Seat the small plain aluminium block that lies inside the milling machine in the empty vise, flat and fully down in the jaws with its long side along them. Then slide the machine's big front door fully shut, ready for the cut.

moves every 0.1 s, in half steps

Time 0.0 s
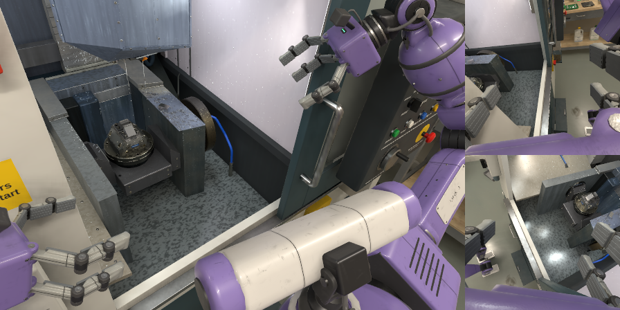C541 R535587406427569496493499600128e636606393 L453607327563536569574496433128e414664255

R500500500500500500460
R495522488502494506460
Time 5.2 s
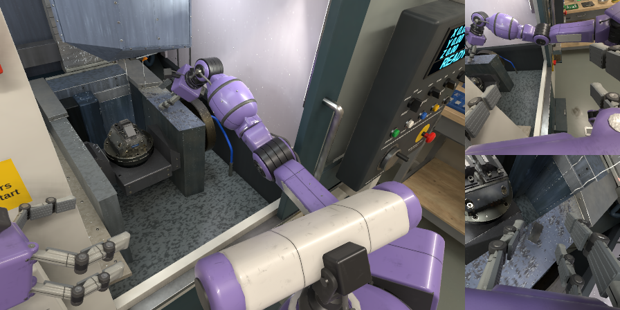C541 R450659503439568541518462591058e535648415 L453607327563536569574496433128e414664255

hold
hold
hold
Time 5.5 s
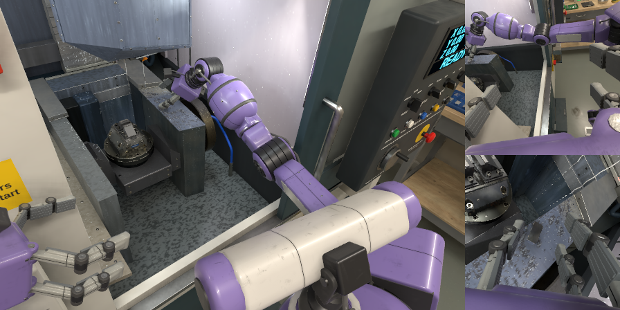C541 R450659503439568541518461590058e535647415 L453607327563536569574496433128e414664255

R493518504503502500484
R487534506503504500500
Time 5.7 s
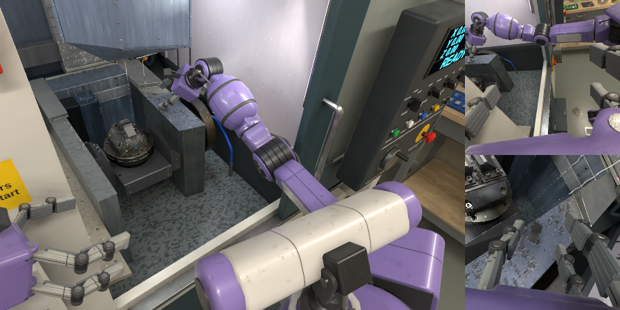C541 R449660503440568542519461590058e535648415 L453607327563536569574496433128e414664255

R488536505
R493526504
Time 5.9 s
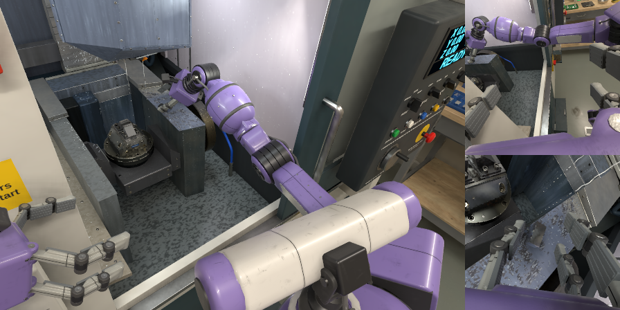C541 R448664504440568543520460590056e534650414 L453607327563536569574496433128e414664255

R496524501
R498520501
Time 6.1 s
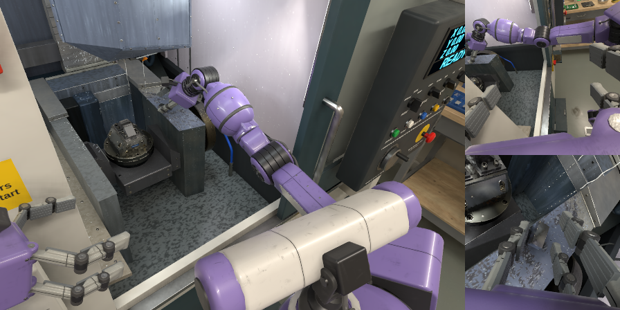C541 R447667504440568543520460590042e534651414 L453607327563536569574496433128e414664255

R500510500
hold
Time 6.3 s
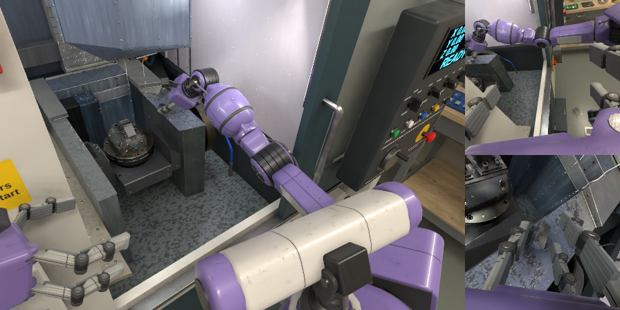C541 R447668504440567543520460590042e534651414 L453607327563536569574496433128e414664255

hold
R501506504500500500471
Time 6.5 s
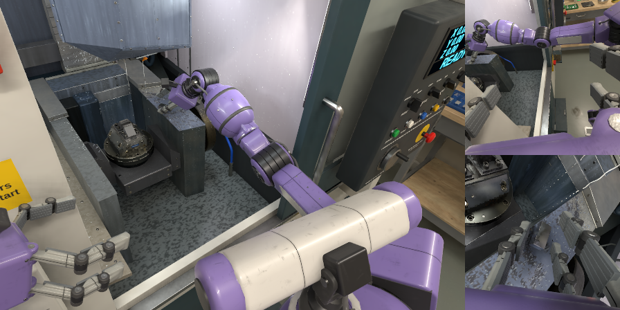C541 R447668504440567543520460590042e534651414 L453607327563536569574496433128e414664255

hold
hold
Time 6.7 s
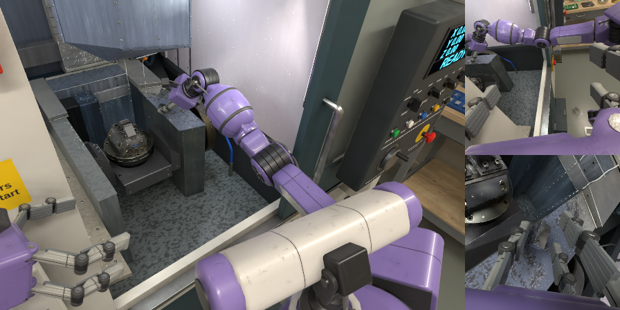C541 R447668504439567543520460590042e534651414 L453607327563536569574496433128e414664255

R501508502
hold
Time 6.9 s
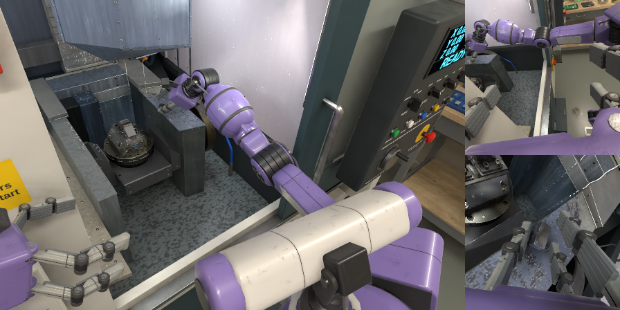C541 R447668504439567543520460590030e535652414 L453607327563536569574496433128e414664255

hold
hold
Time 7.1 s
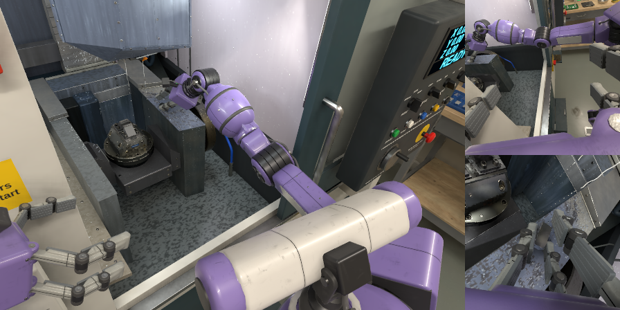C541 R447667504439566544520460589019e535652414 L453607327563536569574496433128e414664255

hold
R500510500497502500493
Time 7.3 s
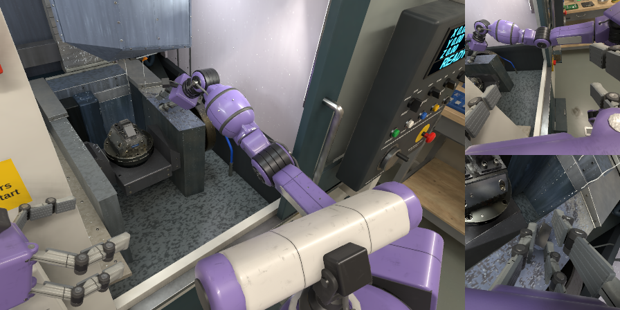C541 R447667504439566544520460589018e535652414 L453607327563536569574496433128e414664255

R500510500497500500504
R500510500499500498500
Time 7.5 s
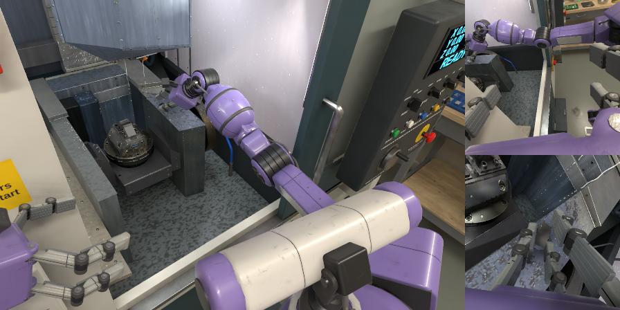C541 R447667504439566544520460589018e535652414 L453607327563536569574496433128e414664255

hold
hold
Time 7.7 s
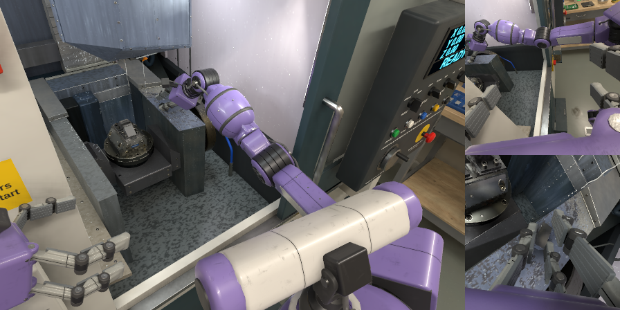C541 R447667504440566544520459589018e535652414 L453607327563536569574496433128e414664255

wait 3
R502496499497498500500
R504486499497494500500
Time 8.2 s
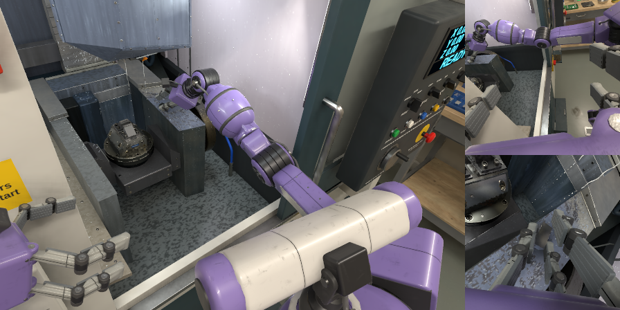C541 R448667504439567543520460590018e535652414 L453607327563536569574496433128e414664255

R510482499499484498500
R516488494499472498500
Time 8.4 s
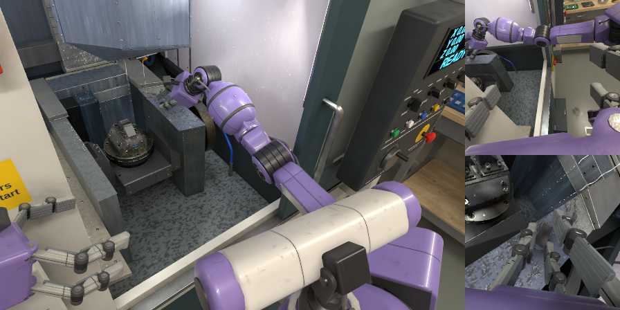C541 R448666504438567540515461591018e535649415 L453607327563536569574496433128e414664255

R519496494500468500500
R517506495500470500500
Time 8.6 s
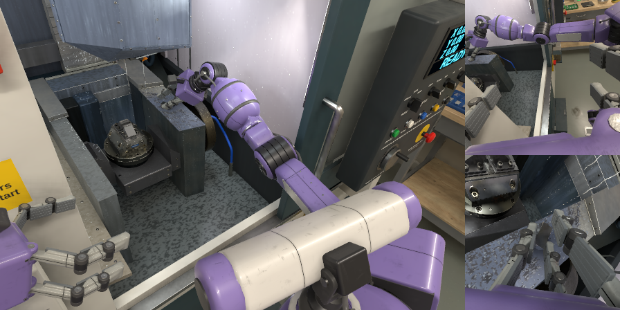C541 R450665503434567533506461592018e536646416 L453607327563536569574496433128e414664255

R510512496500480500500
R506512498500492500500
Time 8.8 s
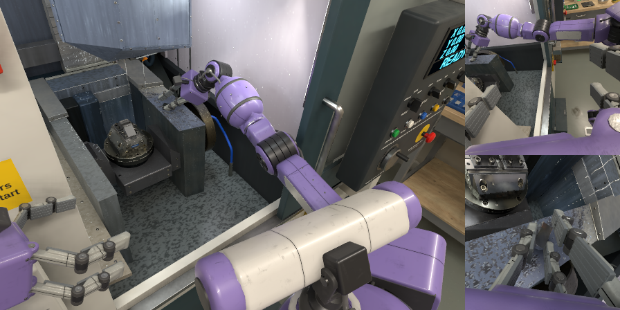C541 R452666503431567526496461592018e537643416 L453607327563536569574496433128e414664254

R502508499
R500506500
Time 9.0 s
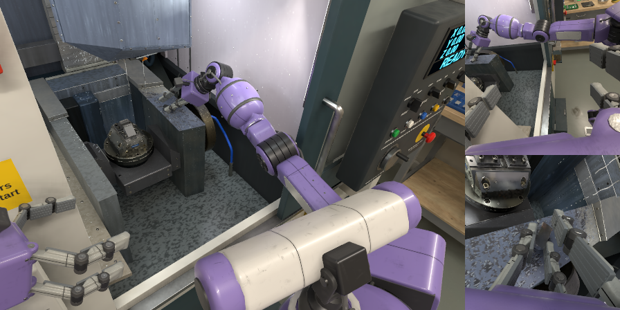C541 R452667502430567525495460592018e537644416 L453607327563536569574496433128e414664255

hold
hold
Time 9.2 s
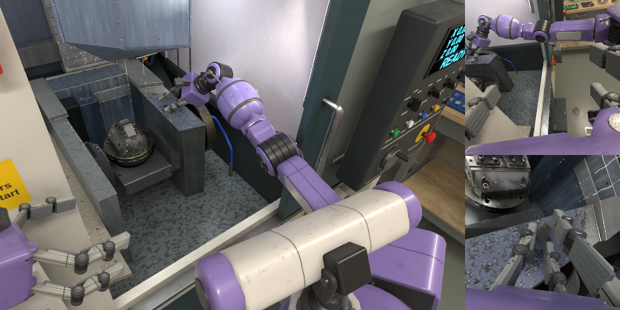C541 R452667502430567525495460592018e537644416 L453607327563536569574496433128e414664255

hold
R500504500500500500524
hold
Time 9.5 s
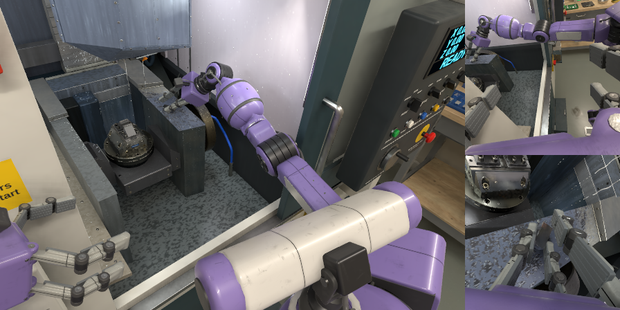C541 R452667502430567525495460592018e537644416 L453607327563536569574496433128e414664255

hold
hold
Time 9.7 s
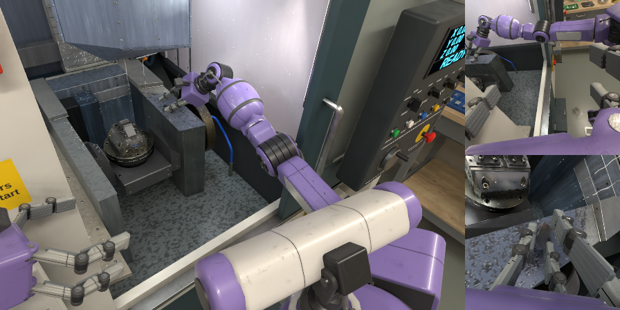C541 R452667502430567525495460592018e537645416 L453607327563536569574496433128e414664255

hold
hold
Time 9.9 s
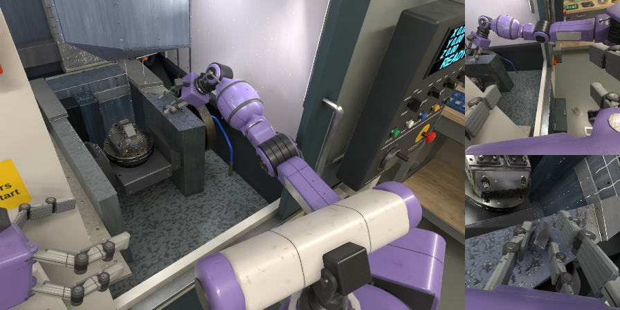C541 R452668502430567525495460592041e537645416 L453607327563536569574496433128e414664255

hold
hold
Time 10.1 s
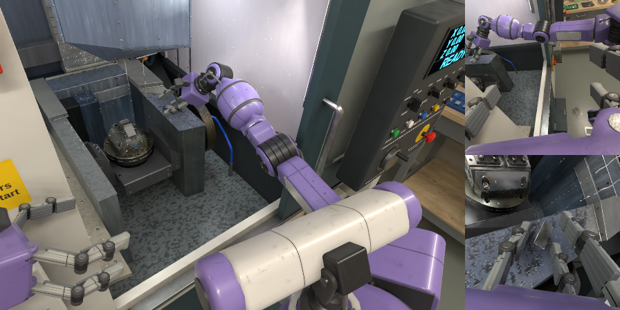C541 R452668502430567525495460592042e537645416 L453607327563536569574496433128e414664255

R500494500
R501480502
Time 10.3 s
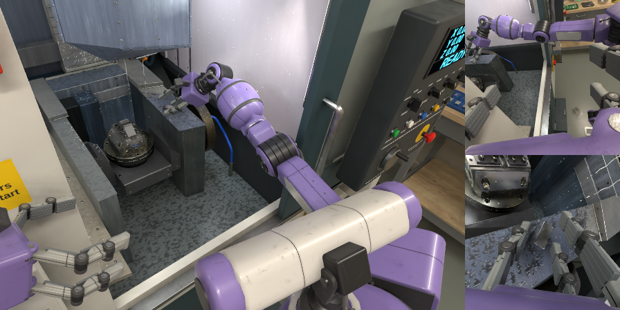C541 R452667502430567525495460592042e537644416 L453607327563536569574496433128e414664255

R503468500500500500516
R503462497
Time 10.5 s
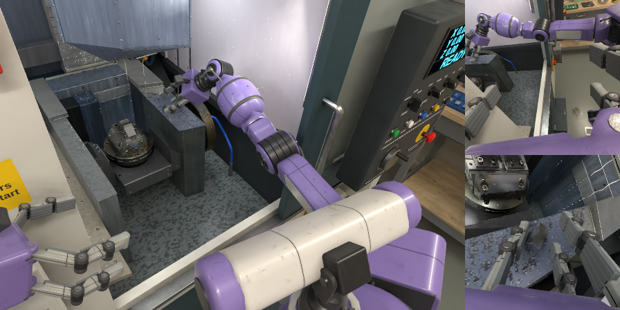C541 R452664503430567525495460592042e537642416 L453607327563536569574496433128e414664255

R500470500499508498500
R496486501497522500500
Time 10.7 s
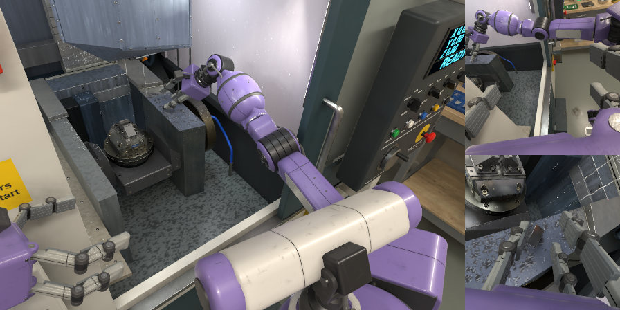C541 R452660502431567527497461592043e537640416 L453607327563536569574496433128e414664255

R493498501497532500500
R493502501496536501500
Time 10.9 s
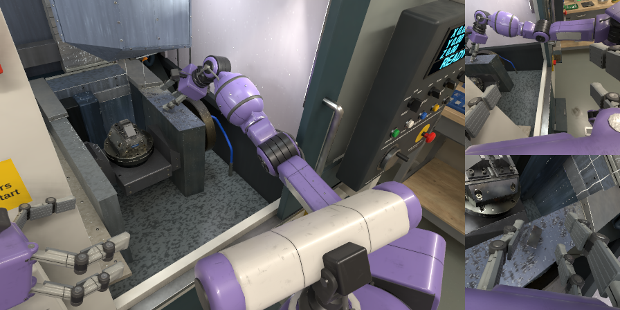C541 R452660502434568532505462592058e538645416 L453607327563536569574496433128e414664255

R492498499497536503500
R493498498497536503500
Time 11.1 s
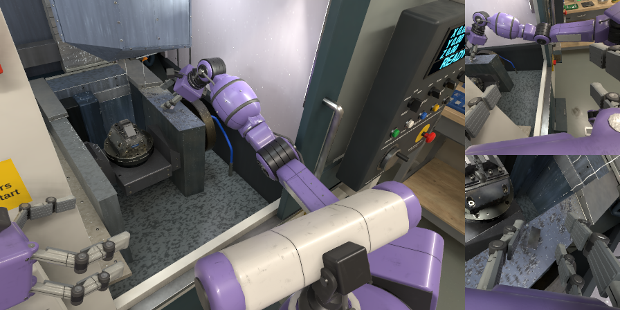C541 R451660503438568540518463591058e538649416 L453607327563536569574496433128e414664255

R494498500498536501500e499510498
R496500501498536501500
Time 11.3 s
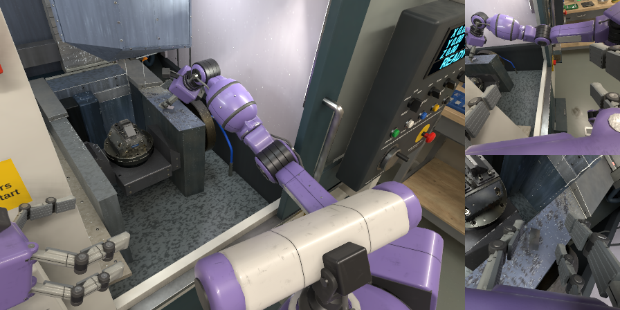C541 R450659502446568549534464587058e537650416 L453607327563536569574496433128e414664255

R496500501498536504500e497496500
R494498500500536506500
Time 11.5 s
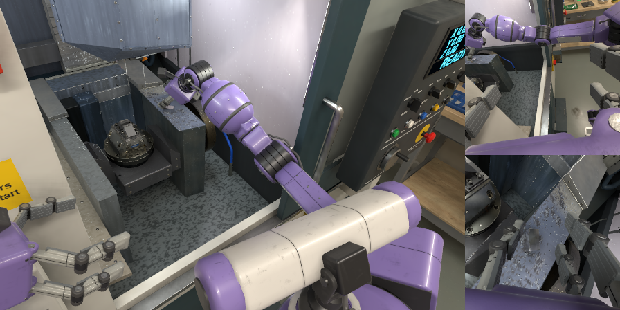C541 R450660503452568556546465581058e537650415 L453607327563536569574496433128e414664255

R497498500501536504500e493488498
R496500498501534504500
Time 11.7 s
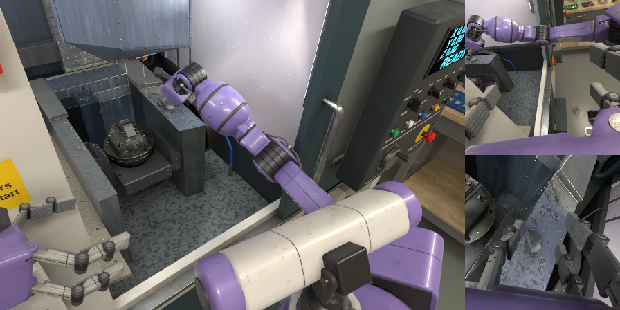C541 R449659503457567561555466576058e536649415 L453607327563536569574496433128e414664255

R496496501504534505500e485480495
R494500500504536505500
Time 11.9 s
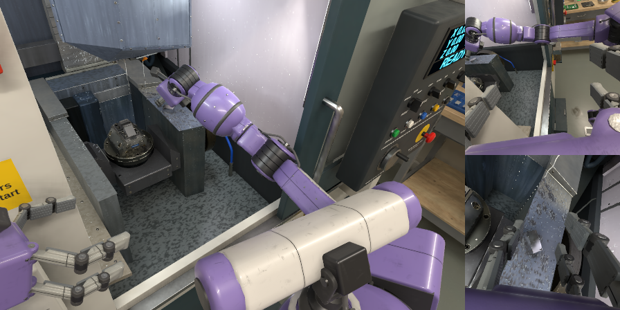C541 R449659502467565568568466565058e534647414 L453607327563536569574496433128e414664255

R497498500504536505500e474476486
R497500497504532505500
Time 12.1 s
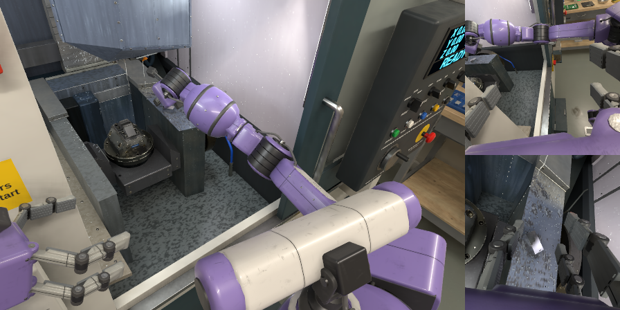C541 R449659503473564572575467557058e531645413 L453607327563536569574496433128e414664255

R500496500504530505500e467470484
R497498500505528503500
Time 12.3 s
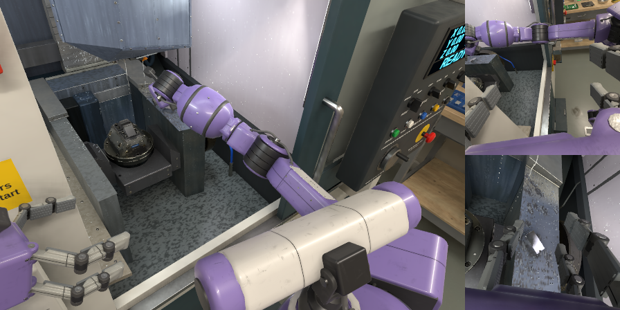C541 R448659502483562577583467545058e528642411 L453607327563536569574496433128e414664255

R499498498504520502500e474476483
hold
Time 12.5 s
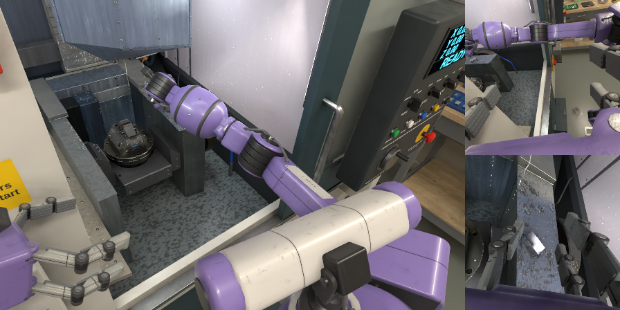C541 R448659502489561579587467537058e524639409 L453607327563536569574496433128e414664255

R501498502
hold
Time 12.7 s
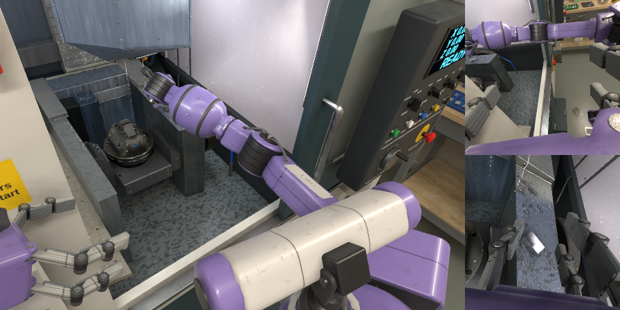C541 R448659502490560579587467537058e524639409 L453607327563536569574496433128e414664255

R499500498
R498510501
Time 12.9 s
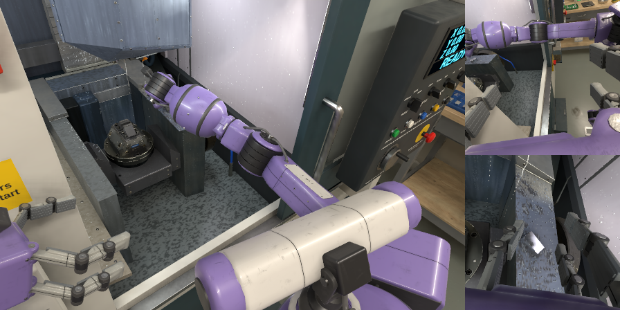C541 R448659502489561579587467537058e524639409 L453607327563536569574496433128e414664255

R502528509
R502538511500498503500e512512508
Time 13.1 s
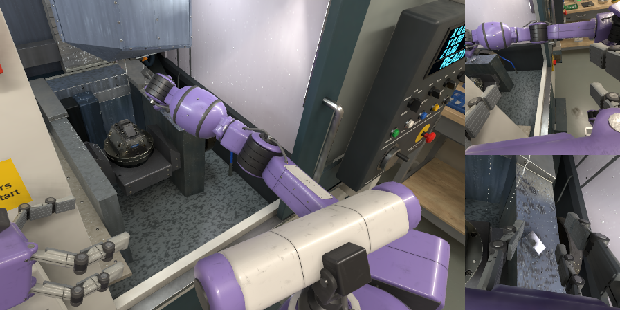C541 R448661503489561579587467537058e524640409 L453607327563536569574496433128e414664255

R502534509e512506511
R501524504e507506505
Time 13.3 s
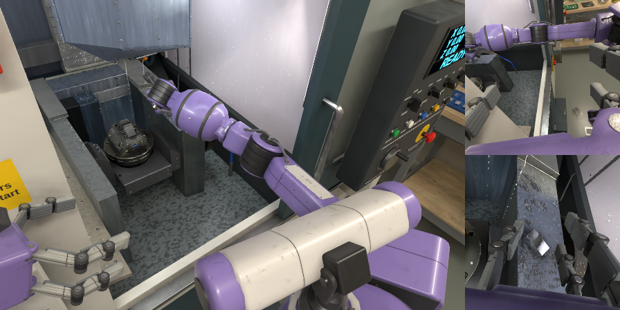C541 R449665504488560579587468537058e526641410 L453607327563536569574496433128e414664255

R500520503500500500500e500504500
R498516501e500502500
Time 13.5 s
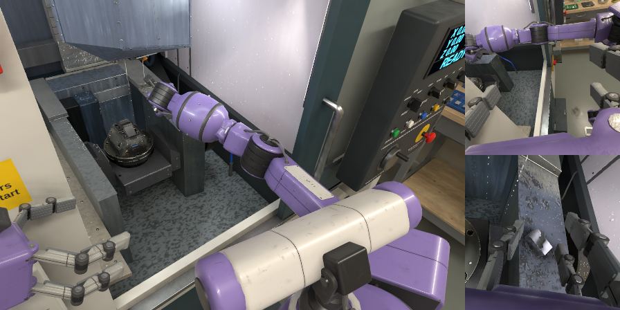C541 R449668504488560579587468537058e526641410 L453607327563536569574496433128e414664255

hold
hold
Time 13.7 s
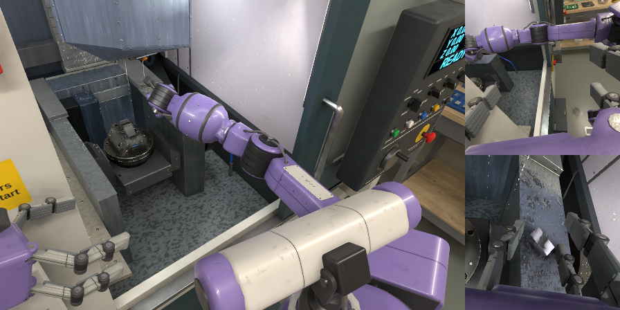C541 R448668504488560579587468537058e526641410 L453607327563536569574496433128e414664255

hold
R501502502499500498472
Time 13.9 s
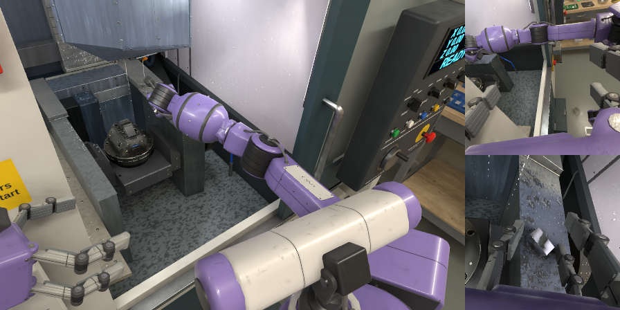C541 R448668504488560579587468537058e526641410 L453607327563536569574496433128e414664255

hold
hold
